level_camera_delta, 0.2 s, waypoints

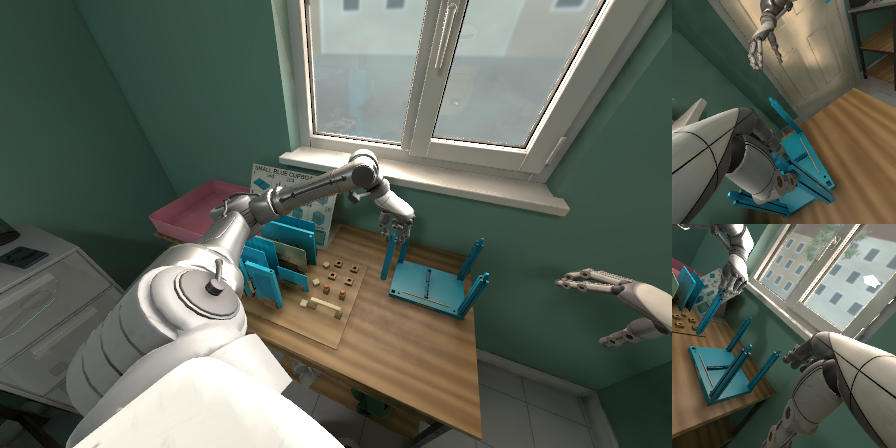R 515 437 244, -11 91 41, -23 -42 88, 104, tips 9 -10 133, 25 112 135, 6 113 135, -11 113 131. L 167 451 475, 2 100 -2, -92 3 38, 6, tips 16 -35 134, 18 -65 135, 7 -49 68, -11 -47 60. Base. Head 42 39. Camera 701, 0 64 77, 100 0 0

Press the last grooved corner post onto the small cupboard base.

R500500500t500500500i500500500m500500500r500500500 L525518483500500499494t502484495i501516494m500500500r500500500 B500500500
